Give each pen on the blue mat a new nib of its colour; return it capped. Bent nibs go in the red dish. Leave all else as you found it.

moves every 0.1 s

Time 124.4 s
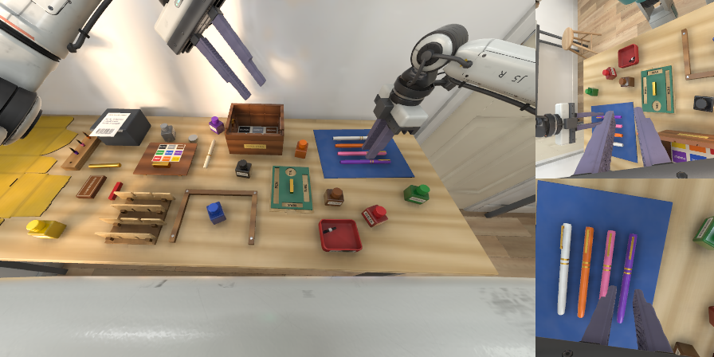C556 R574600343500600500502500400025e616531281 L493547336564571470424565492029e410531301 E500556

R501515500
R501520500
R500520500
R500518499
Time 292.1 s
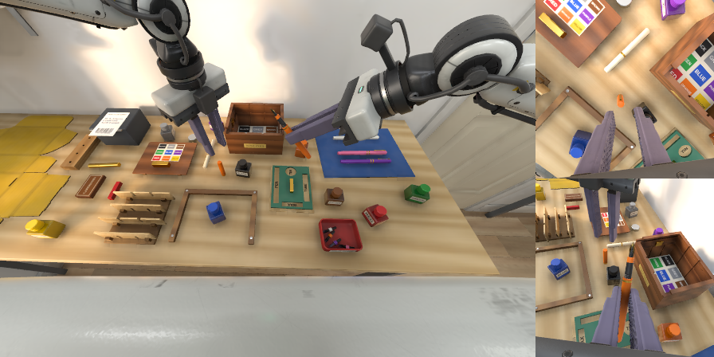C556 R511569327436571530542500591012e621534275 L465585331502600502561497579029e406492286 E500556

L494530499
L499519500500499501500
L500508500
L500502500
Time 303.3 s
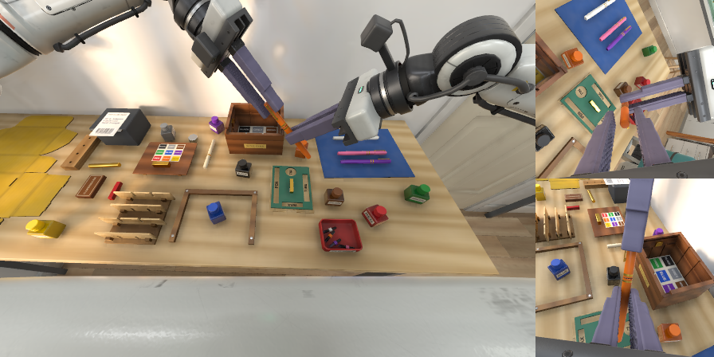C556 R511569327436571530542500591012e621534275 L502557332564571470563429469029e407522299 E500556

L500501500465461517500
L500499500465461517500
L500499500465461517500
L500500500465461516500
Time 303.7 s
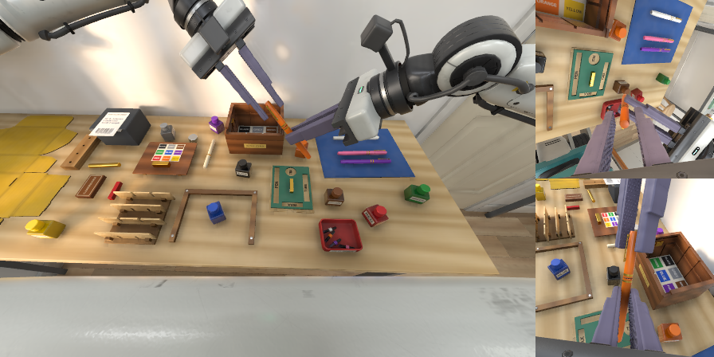C556 R511569327436570530542500591012e621534274 L502556332564571470575452545029e407516298 E500556

L500500500465461516500
L499500500465461517500
L500500500465462517500e504482496
L500500500465461516500
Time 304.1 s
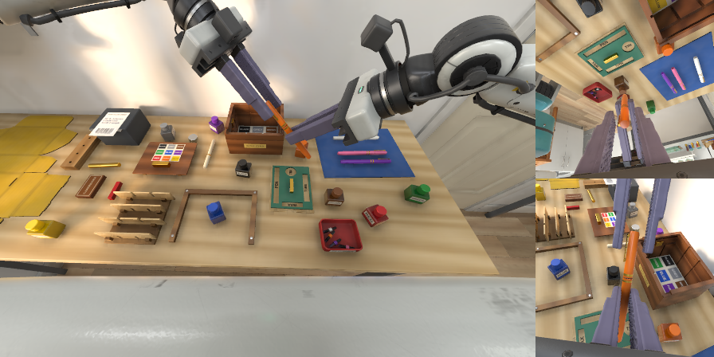C556 R511569327436570530542500591012e621534274 L502556332564571470538505592029e408510296 E500556

L500499500465461517500
L500499500465461517500
L500500500465461516500
L500500500467464515500
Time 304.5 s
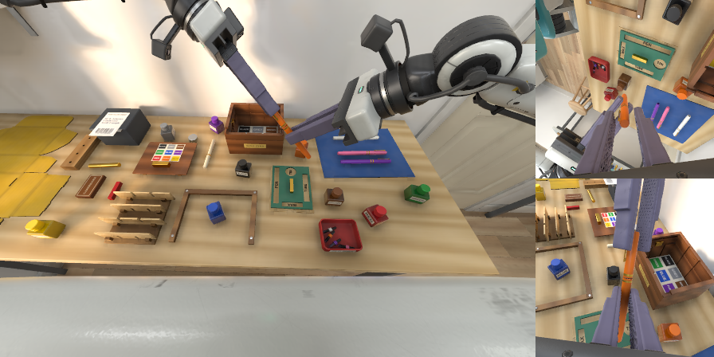C556 R511569327436570530542500591012e621534274 L502556332564571470476555580029e410504295 E500556

L500500500480478510500
L500500500493492504500
hold
hold
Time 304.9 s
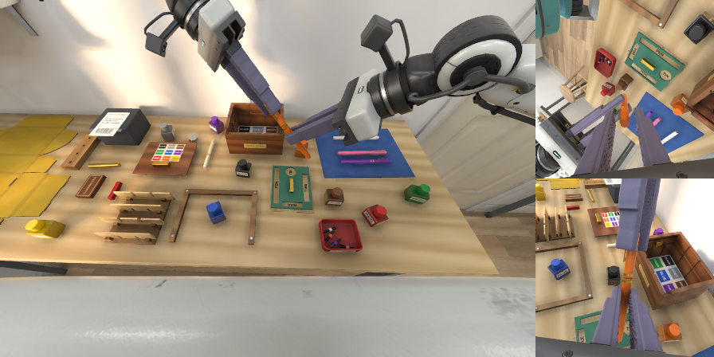C556 R511569327436570530542500591012e622534274 L502556332564571470462562569029e411501294 E500556

L500500500500501500471
hold
L500500500
hold
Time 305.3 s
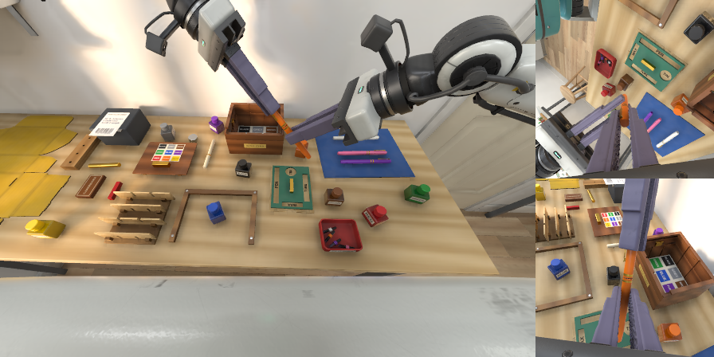C556 R511569327436570530542500591012e621534274 L502556332564571470463563569013e411501294 E500556

hold
hold
L500500500503502498500
L500500500515516493500
L500500500528531487500
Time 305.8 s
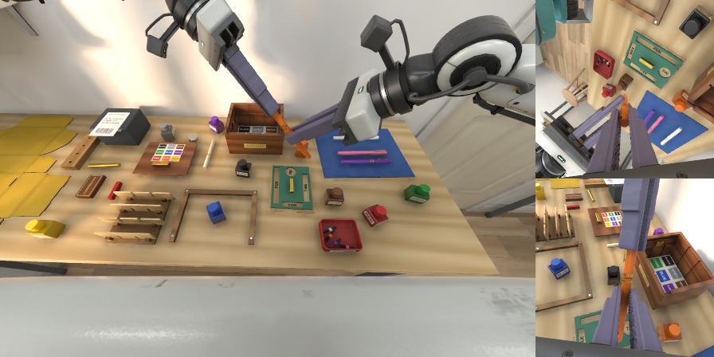C556 R511569327436571530542500591012e622534275 L502556332564571470473557578013e411503294 E500556

L500500501534538484500
L500501500535539483500
L500501500535539483500
L500500500535538483500
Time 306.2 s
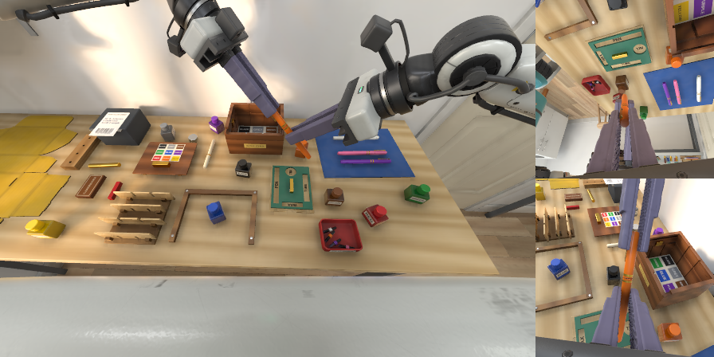C556 R511569327436571530542500591012e621534274 L502556332564571470535509593013e408510296 E500556

L500500500535538483500e497513503
L500500500535539484500
L500500500535539484500
L500500500535539483500
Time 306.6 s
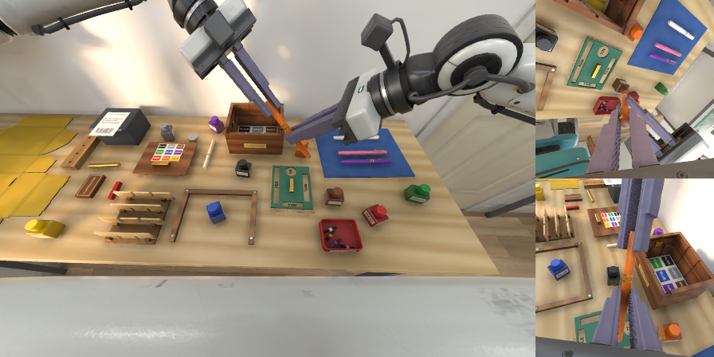C556 R511569327436570530542500591012e621534274 L502556332564571470574454550013e407515297 E500556

L500501500535539483500
L500501500535539484500
L500500500535539484500
L500500500535539484500e500509501
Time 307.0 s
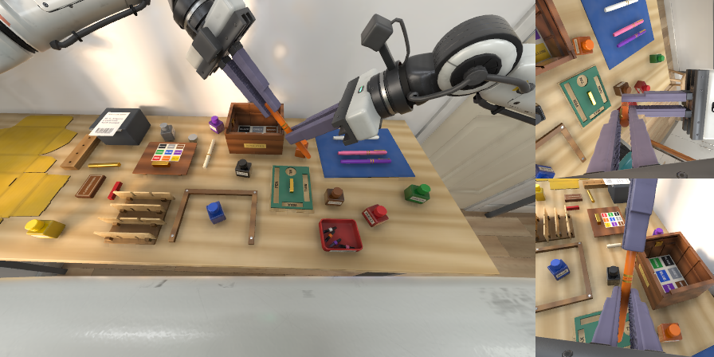C556 R511569327436570530542500591012e621534274 L502556332564571470566429473013e407522299 E500556

L500500500535539484500
L500501500535539484500
L500501500535539484500
L500500500535539484500
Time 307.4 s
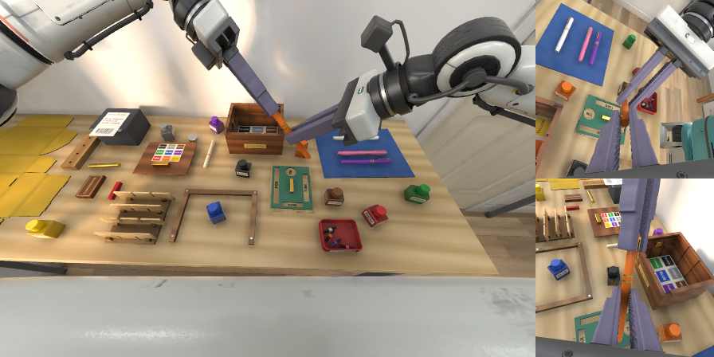C556 R511569327435570530542500591012e622534274 L502556331564571470515450415013e408527299 E500556

L500500500535539484500
R500500500500500499500 L500500500535539484500
L500501500535539484500
L500500500536539483500
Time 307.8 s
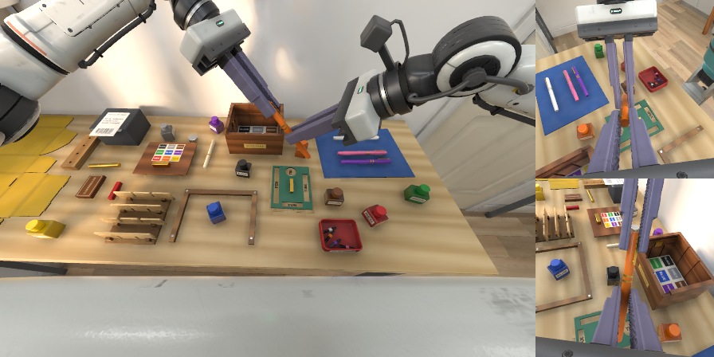C556 R511569327436570530542500591012e621534275 L502556332564571470455503411013e409532300 E500556

L500500500536539484500
L500500500536539484500e504505502
L500500500536540483500
L500500500533537484500
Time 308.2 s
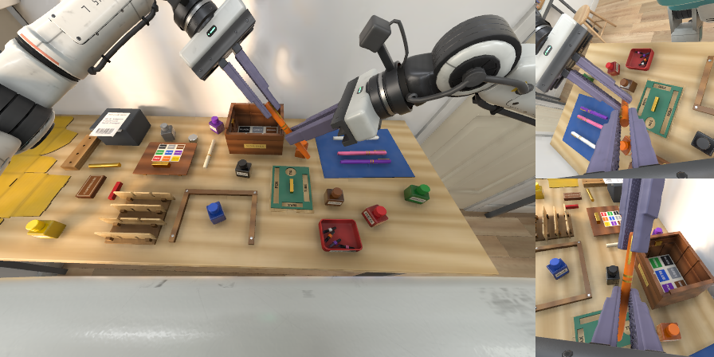C556 R511569327436571530543499590013e621534275 L502557332564571470424554465013e410536301 E500556

R500500500499499501500 L500500500521523490500
L501500500508509497500
hold
hold
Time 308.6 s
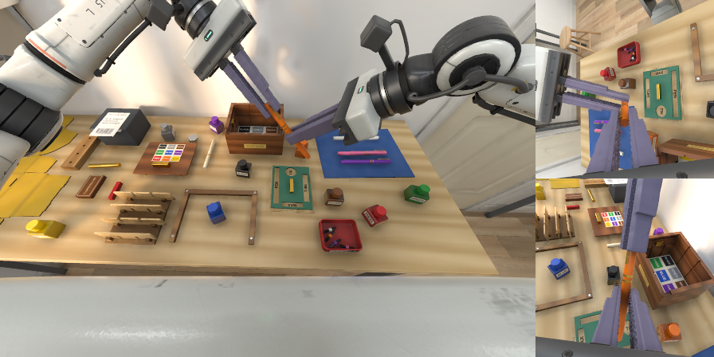C556 R511569327436571530542500591012e621534275 L502557332564571470424565492013e411537301 E500556

L500500499500500499516
R499500499500500500500
L500500500
R500500500
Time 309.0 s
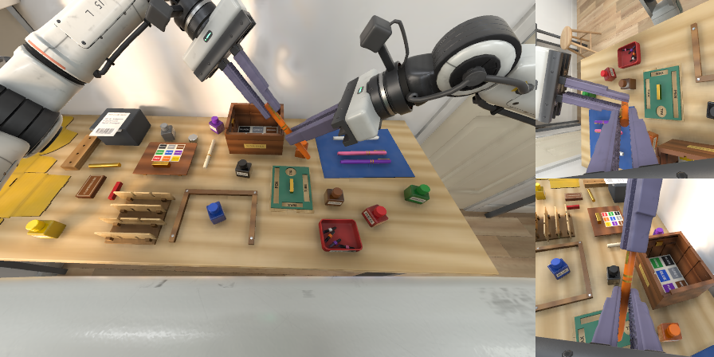C556 R511569327436571530542500591012e621534275 L502557331564571470424565492014e411537301 E500556

L500500500500500500500
L500500500
L499499500
L496495502
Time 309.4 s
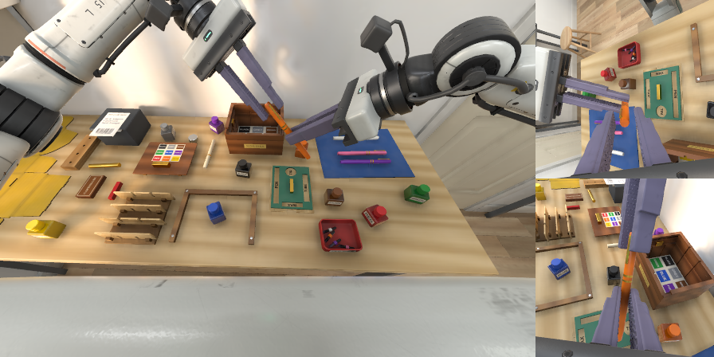C556 R511569327436571530542500591012e621534274 L502556332564571470424565492029e411537301 E500556

L491490505
L486484507
R500500500500501500500 L482481508
R504502503497505500500 L484483507
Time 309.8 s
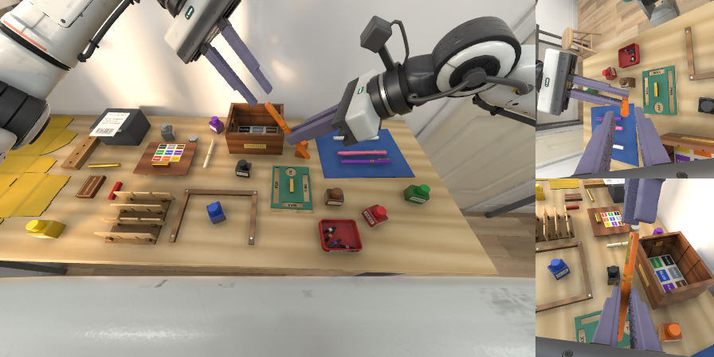C556 R511569327436571530543500591012e621534274 L496550334564571470424565492029e410534301 E500556

R509504506493510500500 L488488505
R517508510488517500500 L493494503
R523511513483523500500
R528513516479529500500
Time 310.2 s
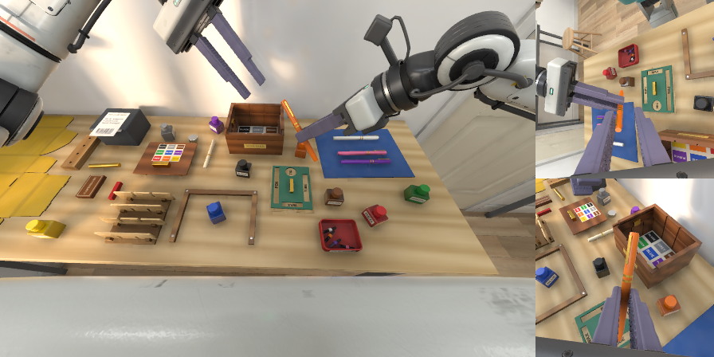C556 R520573332445577532567518572012e622534274 L493547336564571470424565492029e410532301 E500556

R532515518476533500500
R533516518475534500500
R533516518475534501500
R533515517476534500500
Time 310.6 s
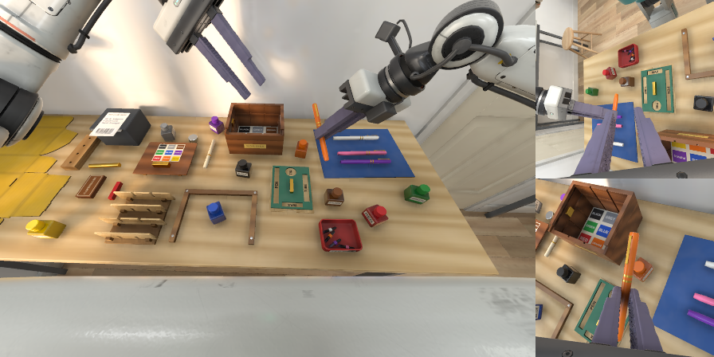C556 R534580340459588525591537519012e620533276 L493547336564571470424565492029e410532301 E500556

R533515516476535500500
R533515517480537499500e493493508 Le500500501
R533515518484538497500e494492507 Le500500501
R534514519487539495500
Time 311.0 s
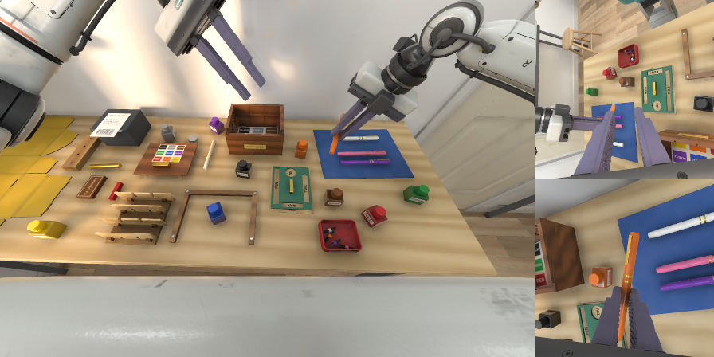C556 R549587347473595517585532458012e617531280 L493548336564571470424565492029e410532301 E500556

R534515519488540494500
R534514519489541494500
R533513518489541494500
R533514517489541493500
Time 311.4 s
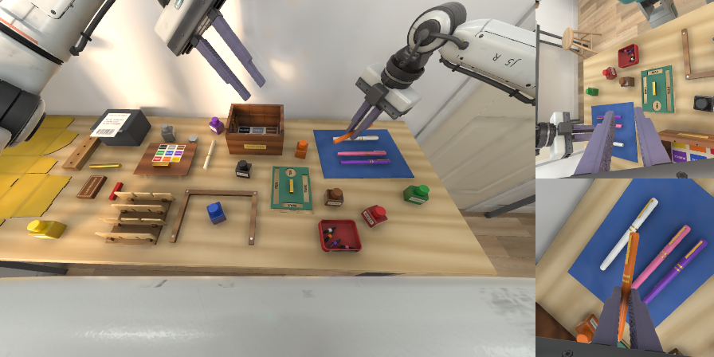C556 R563593355490599511545514412012e613531285 L493548336564571470424565492029e410532301 E500556

R532516516489539494500
R527522513491533495500
R520529509494525496500
R511531505497513497500
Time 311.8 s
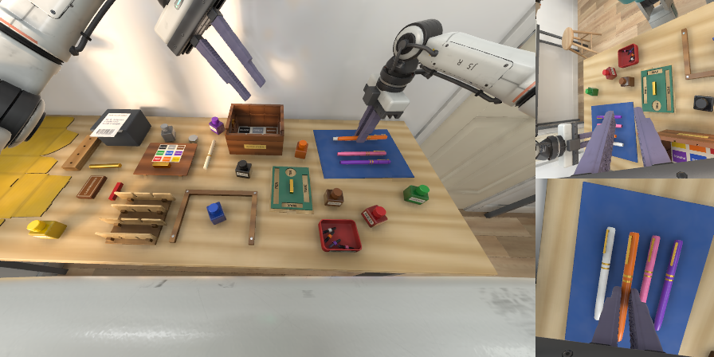C556 R574604360500600500502500400012e605533291 L493548336564571470424565492029e410532301 E500556

R504528502
R500520501
R500511500
R500505500
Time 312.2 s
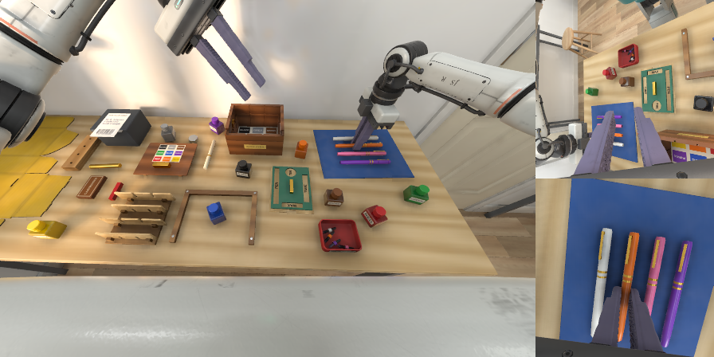C556 R574612360500600500502500400012e604537292 L493548336564571470424565492029e410532301 E500556

hold
hold
R500500500500501500513
hold
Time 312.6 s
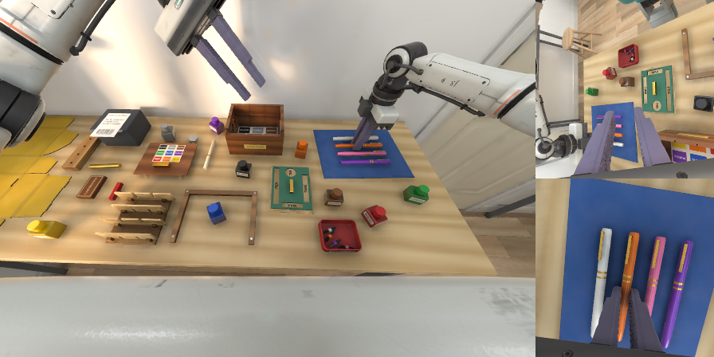C556 R574612361500600500501500400012e604537292 L493548336564571470424565492029e410532301 E500556

R500500500500500500500
hold
hold
hold
